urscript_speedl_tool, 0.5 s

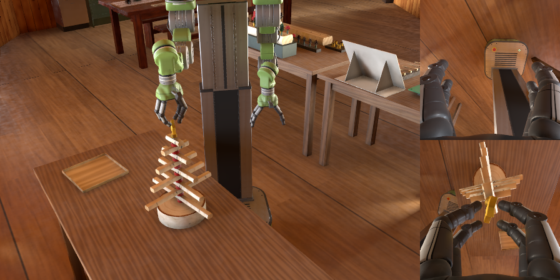R -178 700 1436, 0 100 0, -85 0 -52, 24, tips 18 -19 147, 18 21 147, -18 19 147, -18 -21 146. L 223 945 1862, 0 100 0, -100 0 -5, 126, tips 18 74 147, 18 -74 147, -18 -74 147, -18 74 147. Base. Camera 1131, -3 48 88, 100 6 0

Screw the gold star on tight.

speedl(in_tool([0.000, 0.000, -0.003, 0.00, 0.00, -1.73]), a=5) # right
rq_move(209) # right
set_thumb([0.000, 0.000, 0.000]) # right
set_index([0.000, 0.000, 0.000]) # right
set_middle([0.000, 0.000, 0.000]) # right
set_ring([0.000, 0.000, 0.000]) # right
speedl(in_tool([0.000, 0.000, 0.000, 0.00, 0.00, 0.00]), a=5) # left
rq_move(0) # left
set_thumb([0.000, 0.000, 0.000]) # left
set_index([0.000, 0.000, 0.000]) # left
set_middle([0.000, 0.000, 0.000]) # left
set_ring([0.000, 0.000, 0.000]) # left
set_base([0.000, 0.000, 0.000])
